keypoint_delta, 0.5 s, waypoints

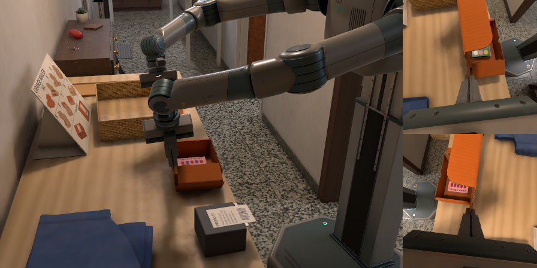R -126 651 1398, 15 93 -34, -98 10 -15, 2. L -82 650 1107, 4 93 37, 98 -10 15, 2. Base. Camera 788, 0 45 89, 100 0 0

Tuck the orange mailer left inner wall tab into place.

R500499499496501499504500500 L500500499528498504473503496 B500500500
